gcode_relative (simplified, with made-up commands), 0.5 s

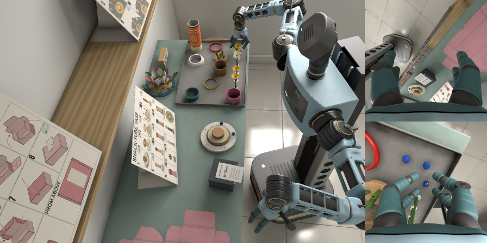R 137 -659 43, 1 0 -100, -100 3 -1, 24, tips 19 -20 131, 19 20 131, -19 20 131, -19 -20 131. L 368 428 297, 0 0 -100, 96 28 0, 112, tips 19 66 131, 19 -66 131, -19 -66 131, -19 66 131. Base. Camera 579 726 1362, 0 -58 -81, -97 19 -14

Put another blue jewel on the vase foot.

T1 G91 G1 X1.0 Y-0.8 Z-22.9
T2 G91 G1 X-0.1 Y0.3 Z-0.1
